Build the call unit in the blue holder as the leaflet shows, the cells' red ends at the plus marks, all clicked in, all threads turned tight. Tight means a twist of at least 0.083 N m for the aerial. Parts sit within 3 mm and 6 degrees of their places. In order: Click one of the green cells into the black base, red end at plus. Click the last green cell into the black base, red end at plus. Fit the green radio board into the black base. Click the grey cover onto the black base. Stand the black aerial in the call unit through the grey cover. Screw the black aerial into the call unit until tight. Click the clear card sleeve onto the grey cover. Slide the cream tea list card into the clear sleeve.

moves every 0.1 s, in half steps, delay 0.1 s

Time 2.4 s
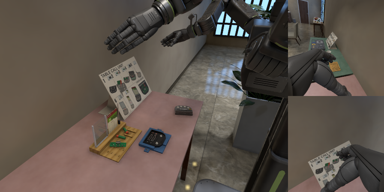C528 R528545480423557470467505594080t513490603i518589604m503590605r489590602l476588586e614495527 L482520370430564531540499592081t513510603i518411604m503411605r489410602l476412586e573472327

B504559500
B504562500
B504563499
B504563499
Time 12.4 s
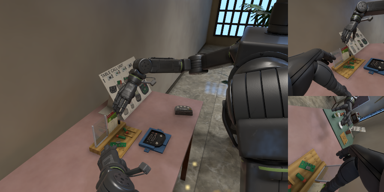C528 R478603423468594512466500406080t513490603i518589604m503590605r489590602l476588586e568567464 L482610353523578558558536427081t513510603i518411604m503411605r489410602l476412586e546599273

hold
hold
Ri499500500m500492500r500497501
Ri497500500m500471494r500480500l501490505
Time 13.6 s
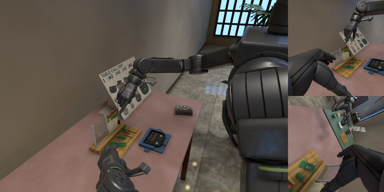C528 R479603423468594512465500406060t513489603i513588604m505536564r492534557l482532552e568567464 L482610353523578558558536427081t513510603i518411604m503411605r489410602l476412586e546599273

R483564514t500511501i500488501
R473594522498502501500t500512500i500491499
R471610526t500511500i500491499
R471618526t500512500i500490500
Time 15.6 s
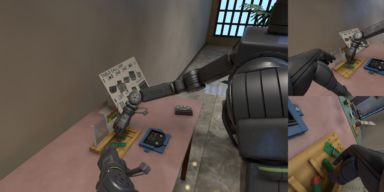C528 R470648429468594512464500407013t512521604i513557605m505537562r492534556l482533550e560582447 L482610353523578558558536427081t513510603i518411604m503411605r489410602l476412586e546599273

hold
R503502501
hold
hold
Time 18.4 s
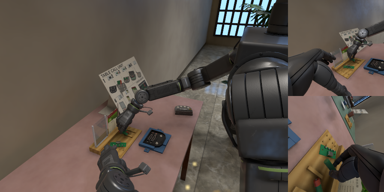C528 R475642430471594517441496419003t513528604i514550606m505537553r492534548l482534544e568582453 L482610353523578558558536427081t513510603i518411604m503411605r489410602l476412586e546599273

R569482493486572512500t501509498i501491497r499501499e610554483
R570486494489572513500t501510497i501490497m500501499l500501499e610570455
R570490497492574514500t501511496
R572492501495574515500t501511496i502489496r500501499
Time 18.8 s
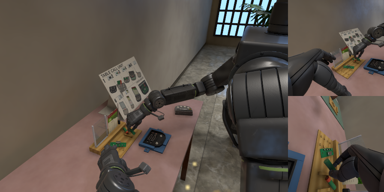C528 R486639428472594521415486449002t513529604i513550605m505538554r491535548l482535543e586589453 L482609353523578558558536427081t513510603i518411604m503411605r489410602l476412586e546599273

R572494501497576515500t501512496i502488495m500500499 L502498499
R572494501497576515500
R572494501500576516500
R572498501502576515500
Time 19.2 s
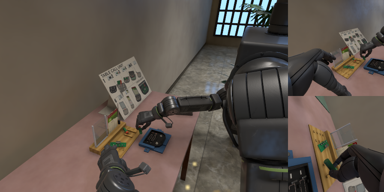C528 R497637428474592530403477488002t513529604i513549605m505538553r491536547l482535543e602601438 L482609353523578558558536427081t513510603i518411604m503411605r489410602l476412586e546599273

R569512500503576514500
R560528500504572511500e535524360
R541544500505562509500e510514393
R524550498506548506500e492508433
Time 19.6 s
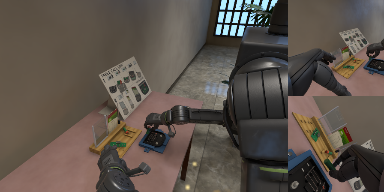C528 R508639429481590540409469527002t513529604i513549605m505538553r491536547l482535543e612607415 L482609353523578558558536427081t513510603i518411604m503411605r489410602l476412586e546599273

R511538499505530504500e487504466
Rt501511497i502490497
Rt501507498i501493498
R502502499t501505499i501495499m500500501r500500501l500500501
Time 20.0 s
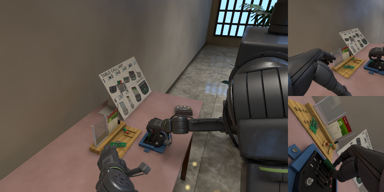C528 R510644429486588545416466541002t513529604i513550605m505538553r491536547l482535543e611608407 L482609353523578558558536427081t513510603i518411604m503411605r489410602l476412586e546599273

Rm500499502r500499502l500499501
Rm500499503l501499502
R502502499498498501500
R502506499497496502500e502498520
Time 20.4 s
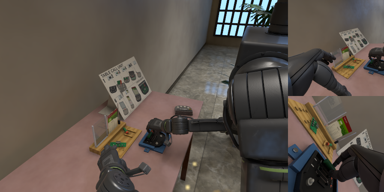C528 R510645429486588545416466541002t513528604i513550606m505537555r492535549l482534544e611608407 L482609353523578558558536427081t513510603i518411604m503411605r489410602l476412586e546599273

R502508499497496502500e502498529
R501510502e499498531
R501510502e498498520
R501508502
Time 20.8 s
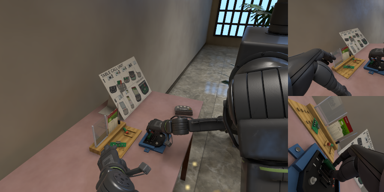C528 R510646429485589544415466540002t513528604i514550606m505537556r492535549l482534545e611608410 L482609353523578558558536427081t513510603i518411604m503411605r489410602l476412586e546599273

hold
hold
Ri500495499r500500501
Rt500502499i500498499
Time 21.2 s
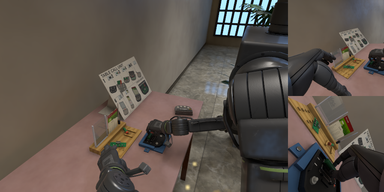C528 R509647429485589543415466540002t513528604i513550606m505537556r492535549l482534545e611608412 L482609352523578558558536427081t513510603i518411604m503411605r489410602l476412586e546599273

Rt500499500i501500500r500500499
Ri500501500r500500499
Rt500498500i500502500
Rt500497500
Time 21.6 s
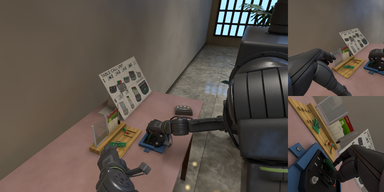C528 R509647429485589543415466540004t513527604i513552606m505537556r492535549l482534545e611608412 L482609353523578558558536427081t513510603i518411604m503411605r489410602l476412586e546599273

Rt501496500i500503500
hold
Rt500499500m500500502r500500502l500500501
Rm500501503r500499504l500500502
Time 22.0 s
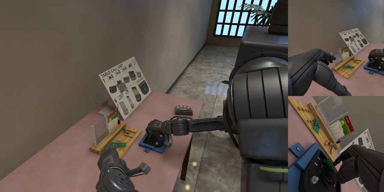C528 R509647429485589543415466540009t513524604i513555606m505537556r492535549l482534545e611608412 L482609353523578558558536427081t513510603i518411604m503411605r489410602l476412586e546599273

Rm500501503l500500503
R502498499i499500499m500501503r500499504
hold
R502496499m500500502l500500501
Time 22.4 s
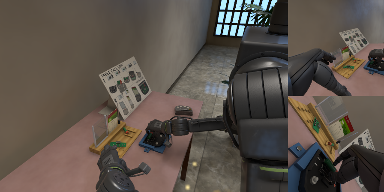C528 R509647429485589543415466540010t513524604i513555605m505538559r492534554l482534548e611608412 L482609353523578558558536427081t513510603i518411604m503411605r489410602l476412586e546599273

R503492501r500500501
R503486501r500500501
R503480501m500500501l500499501
R503482501
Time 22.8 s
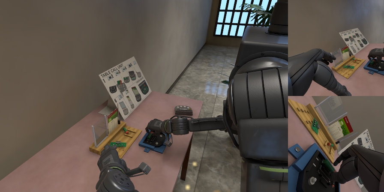C528 R509645429485589543415466540010t513524604i513555605m506538561r492534555l482534549e611608412 L482609353523578558558536427081t513510603i518411604m503411605r489410602l476412586e546599273

hold
Rm500499501
Rl501500501
R502498499
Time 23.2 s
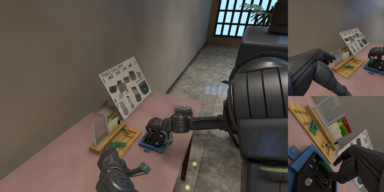C528 R510644429485589543415466540009t513524604i513555605m506537562r492534555l482533549e611608412 L482609353523578558558536427081t513510603i518411604m503411605r489410602l476412586e546599273

hold
R500498500495498499500t499503500i500498500
R499496503479498491500t500505500i501496500
R499494505464496486500
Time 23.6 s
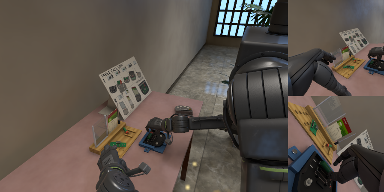C528 R509644429485590542415467541008t513525604i513554605m506537562r492534556l483533550e611608412 L482609353523578558558536427081t513510603i518411604m503411605r489410602l476412586e546599273

R499492505453494483500t500504500i500496500
R498492504450492480500t500504500i500497500
R497492502448492481500i500497500
R497496502452492481500t500501500i500497500
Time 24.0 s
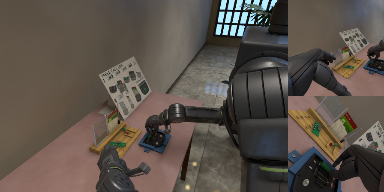C528 R509643429494598518411486544000t513530604i513550605m506537562r492534556l483533550e609607417 L482609353523578558558536427081t513510603i518411604m503411605r489410602l476412586e546599273

R498504501468494488500t500504499i500496499r500500499l500500499
R500514500483496494500t500501500i500498500r499500500l500499500
R502520499t500503499i500498499r500500499
R502522499t500498501i500502501r500500501
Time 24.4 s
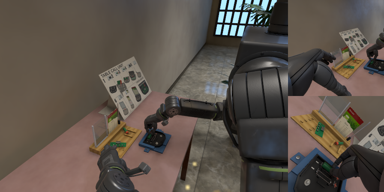C528 R509644428500600500409500542000t513533604i514547605m506537562r491534555l482533550e605607422 L482609353523578558558536427081t513510603i518411604m503411605r489410602l476412586e546599273

R502520499t500501500i500499500
R503520501t501505499i501495499m500500499r500500499l500501499
R504520500t501507498i501493498m500500497r500500498l500500498
hold
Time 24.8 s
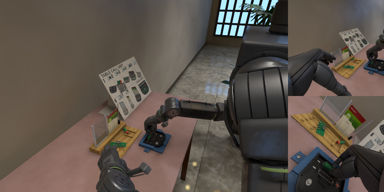C528 R509646428500600499409500542000t513533604i514547605m506537562r492534555l482533550e605606422 L482609352523578558558536427081t513510603i518411604m503411605r489410602l476412586e546599273

Ri501495498m500500497r500500497l500500498
Rm500500497
hold
Rr500501498l501501498
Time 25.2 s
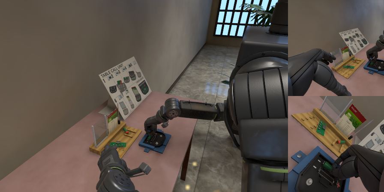C528 R509647428499600499409500542000t513533604i514547605m506537558r492533552l482533547e605607422 L482609352523578558558536427081t513510603i518411604m503411605r489410602l476412586e546599273

hold
hold
R500490500503494501500t500503499i500498499r500500501l500500501
R493462499507482501500t500499500i500501500
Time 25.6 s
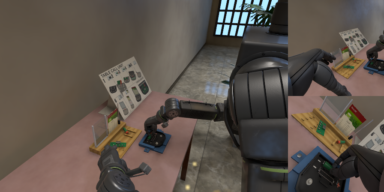C528 R509647428499600500409500542000t513533604i514547605m506537557r492534551l483534546e605607422 L482609352523578558558536427081t513510603i518411604m503411605r489410602l476412586e546599273

R471442502514464504500r500499501
R446434506521448504500t500494501i500505501m500500501r500499501
R423446510526438506500t500490501i499509501m500499503r500500502l500500501
R409460510530432504500t500491500m500500504r500500502
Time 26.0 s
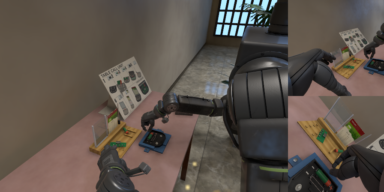C528 R503638429497600508403496522000t513531604i514549605m506537557r492533552l482533547e603605428 L482609353523578558558536427081t513510603i518411604m503411605r489410602l476412586e546599273

R403472512531432501500m500500504l500500501
R401478513531430498500r500500502l500500501
R415500516530436497500l500500501
R436526521529442498500l500500501
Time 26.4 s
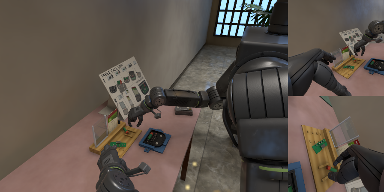C528 R487634431491597523402496482010t513523604i513556605m506536562r492534554l482533548e588600438 L482609353523579558558536427081t513510603i518411604m503411605r489410602l476412586e546599273

R463536519521458497500l500500501
R482526513l500499501
hold
hold
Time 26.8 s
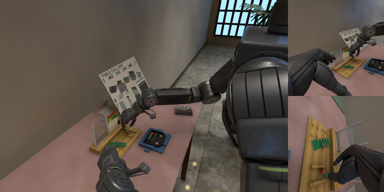C528 R480639434487594532408501461010t513523604i513556605m506536562r492534555l482533550e580595443 L482609353523579558558536427081t513510603i518411604m503411605r489410602l476412586e546599273

hold
R487510533500484500500
R473520562501470502500
R472530564499464503500
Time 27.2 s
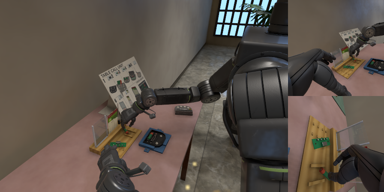C528 R478640436486594531410501456010t513523604i513556605m506536562r492534555l482533550e579594444 L482609352523578558558536427081t513510603i518411604m503411605r489410602l476412586e546599273

R484536541499468503500
R497538518499478503500
R502538503
R502532499
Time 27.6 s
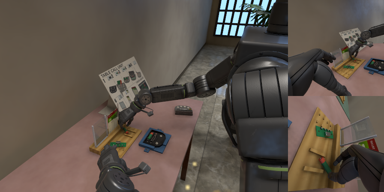C528 R475646443480594528419500441010t513523604i513556605m506536562r492534555l482533550e575589448 L482609353523579558558536427081t513510603i518411604m503411605r489410602l476412586e546599273

R502526499
R503516501
R503508501
hold
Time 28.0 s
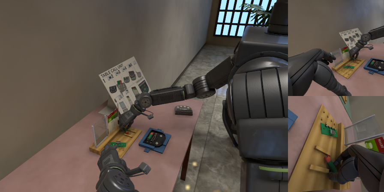C528 R475650443479594528420499441010t513523604i513556605m506536562r492534555l482533550e574590447 L482609353523578558558536427081t513510603i518411604m503411605r489410602l476412586e546599273

hold
Rt500502500i500497500
Rt500504500i500495500
hold
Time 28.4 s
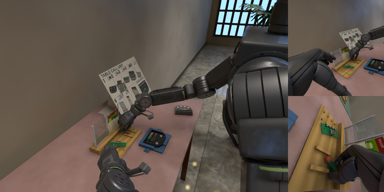C528 R475650443479594528420499441010t512523604i513555606m506536562r492534555l482533550e574590447 L482609353523578558558536427081t513510603i518411604m503411605r489410602l476412586e546599273

Rt501504500i501494500
Rt500504500i501493499
Ri501492499
Rt500504500i501491499
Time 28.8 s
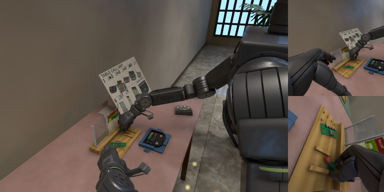C528 R475650443479594528420499441004t513528604i513553606m506536562r492534555l482533550e574590447 L482609352523578558558536427081t513510603i518411604m503411605r489410602l476412586e546599273

Rt500502499i501493498
Rt501506498i502489497m500500499r500500499l501501499
Rt502511496i503486494m500500497r500500497l501500498
hold
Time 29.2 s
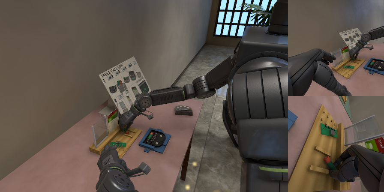C528 R475650443479594528420499441002t513529604i513551606m506537562r492534555l482533549e574590447 L482609352523578558558536427081t513510603i518411604m503411605r489410602l476412586e546599273

Rt501512496i502485495m500500497l501500498
Rm500500497r500500498l501500498
Rr500500498
Rm500500497r500500498l500500498
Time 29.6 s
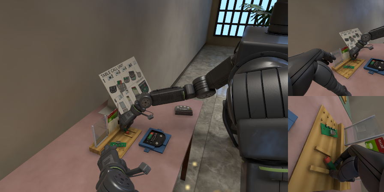C528 R475650443479594528420499441002t513529604i513550606m506537558r492533552l483533547e574590447 L482609352523578558558536427081t513510603i518411604m503411605r489410602l476412586e546599273

hold
Rm500500497r500500498l500500498
R503490501502494499500
R504470500501484497500
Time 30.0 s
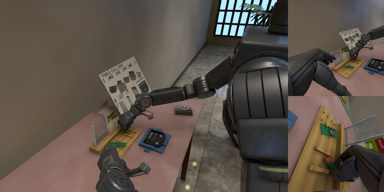C528 R475650443479594528420499441002t513529604i513550606m506537555r492533550l483533545e574590447 L482609353523578558558536427081t513510603i518411604m503411605r489410602l476412586e546599273

R511452496502468496500t502510497i502488496m500501499r499501498l500501499
R523448492505450493500t501506498i501492497r499501499
R535454485507434492500t501507498i501491497
R544464480507426492500t501510497i502490496r500501500l500501500
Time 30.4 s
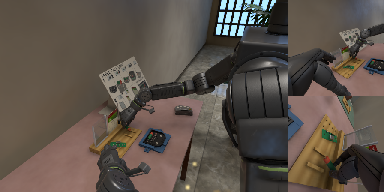C528 R477643442476594526433503426003t513528604i513550606m506538553r492534548l482534544e574587451 L482609353523578558558536427081t513510603i518411604m503411605r489410602l476412586e546599273

R551474476507424492500t502512496i502489496r500501499
R553482472509422492500t502513496i502488496l500501499
R554486474510422494500t502514496r500501499
R556488473510422494500r500501499
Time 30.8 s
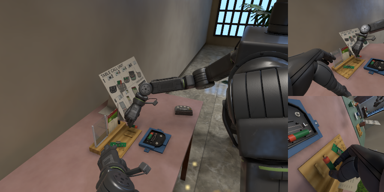C528 R485639438471594519470510405003t513528604i513550606m506538553r492535547l482535543e575582456 L482609353523578558558536427081t513510603i518411604m503411605r489410602l476412586e546599273

R556490473511424496500t501512496i502487495
R557490474512424498500
R556492473511424499500e492470523
R554492474512422500500e486452531
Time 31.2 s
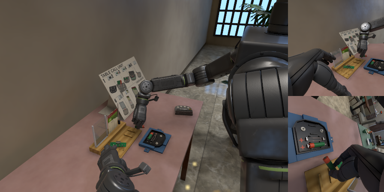C528 R494638434466593512513517402002t513529604i513550606m506538553r492536547l482535543e575580458 L482609353523578558558536427081t513510603i518411604m503411605r489410602l476412586e546599273

R554492474510422501500e481440536
R557492474511422503500e479436535
R557492474511424503500e480440530
R557494474510424506500e480442525
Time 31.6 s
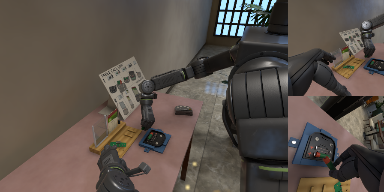C528 R502637429461592502553524418002t513528604i513550606m506538553r492536547l482535543e573572464 L482609353523578558558536427081t513510603i518411604m503411605r489410602l476412586e546599273

R553500476510424506500e479452516
R550514478508424507500e475460509
R539528484506430506500e475476500
R525542491506440506500
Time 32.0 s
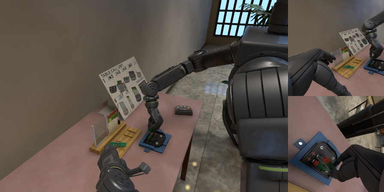C528 R510637425459591490581530450002t513528604i513550606m506538553r492536547l482535543e570563467 L482609353523578558558536427081t513510603i518411604m503411605r489410602l476412586e546599273

R511540496503456505500
R506526499502474503500t501511497i502489497m500500499
Rt501508498i501492498
Rt501506498i501494498m500500501r500500501l500500501
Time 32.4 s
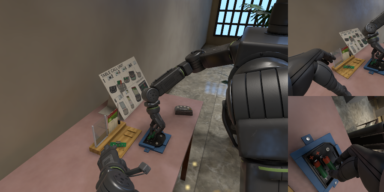C528 R512643424460590481590533471003t513529604i513550606m506538553r492536547l482535543e567563466 L482609353523579558558536427081t513510603i518411604m503411605r489410602l476412586e546599273

Rm500500502r500500502l500499502
Rm499499503
R500500500500502500500r500500502
R499506498500510500500
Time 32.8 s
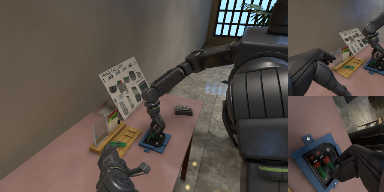C528 R513643424460590481590534471003t513528604i513550606m505537555r492536549l482534544e567563466 L482609353523579558558536427081t513510603i518411604m503411605r489410602l476412586e546599273

R498512497500518500500
R500514496500518500500
R501512497
R502508499
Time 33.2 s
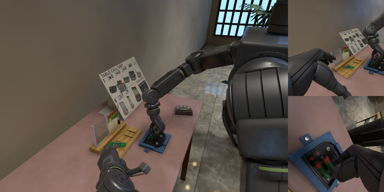C528 R512645423459590484587533464003t513528604i513550606m505537556r492536550l482534545e567564465 L482609353523578558558536427081t513510603i518411604m503411605r489410602l476412586e546599273

R502506499
hold
Rt501508498l501500501
R500502500t501509497i501493498l501500500
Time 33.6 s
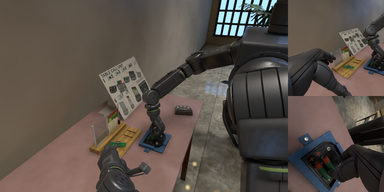C528 R512646423459590485587533463003t513528604i513550605m505537556r492536550l482534545e567565465 L482609353523578558558536427081t513510603i518411604m503411605r489410602l476412586e546599273

Rt501511497i501492498m500501499r500500499
Rt501512496i501491497m500501498r500500498l500501499
Rt501513496i502489497l500501499
Rt501506498i501494498m500499500r500500499
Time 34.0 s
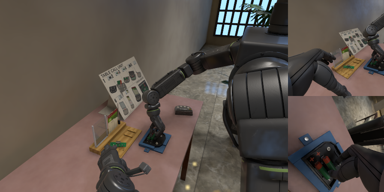C528 R512646423459590485587533463003t513528604i513550605m505538554r492536549l482534544e567565465 L482609353523578558558536427081t513510603i518411604m503411605r489410602l476412586e546599273

Rt500499500i500501500m500499501r500500501l500499501
Rt500499500l500499501
Rt500499500i500502500m500500501
Rt500499500i499503500
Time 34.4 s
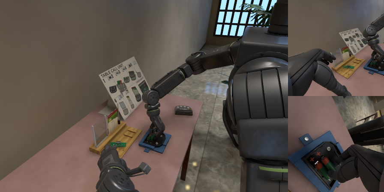C528 R512646423459590485587533463005t513526605i513550605m505537555r492535549l482534545e567565465 L482609353523578558558536427081t513510603i518411604m503411605r489410602l476412586e546599273

Rt500498500i499504500
Ri499505501
Ri499505501
R502500499t500500499i499506501
